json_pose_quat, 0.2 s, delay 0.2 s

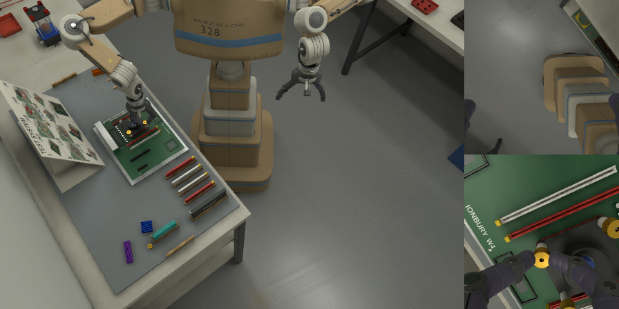R 313 -332 84, 0 1 -100, 22 -97 -1, 10, tips 0 -14 145, 0 13 146. L 369 255 360, 0 0 -100, 0 -100 0, 126, tips 0 75 146, 0 -74 147. Base. Camera 1136 68 1388, -47 -3 -88, -5 100 0
{"right": {"position": [0.313, -0.332, 0.084], "rotation": [0.004, -0.994, -0.113, 0.000], "gripper": 0.010, "thumb": [0.000, -0.014, 0.145], "index": [0.000, 0.013, 0.146]}, "left": {"position": [0.369, 0.255, 0.360], "rotation": [0.000, -1.000, 0.000, 0.001], "gripper": 0.126, "thumb": [0.000, 0.075, 0.146], "index": [0.000, -0.074, 0.147]}, "base": [0.000, 0.000, 0.000]}

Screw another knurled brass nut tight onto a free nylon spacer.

{"right": {"rotation": [0.001, -0.929, 0.371, 0.000], "gripper": 0.000, "thumb": [0.000, 0.009, 0.134], "index": [0.000, -0.018, 0.129]}, "base": [0.000, 0.000, -0.001]}
